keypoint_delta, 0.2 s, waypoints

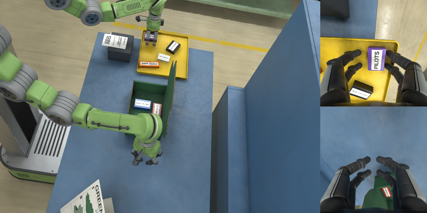R 99 1113 435, 8 100 -1, -90 8 43, 12, tips 19 -14 146, 18 14 146, -18 15 146, -18 -14 146. L 118 1225 1140, -1 100 0, 5 0 100, 58, tips 19 37 147, 18 -37 147, -18 -37 146, -18 37 146. Base. Camera 2064, 12 85 51, 99 -13 0

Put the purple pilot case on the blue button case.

R500500500504500498496500502t500500500i500500500m500500500r500499500 L500500499499500491500500508t500495500i500505500m500505500r500495500 B500500500
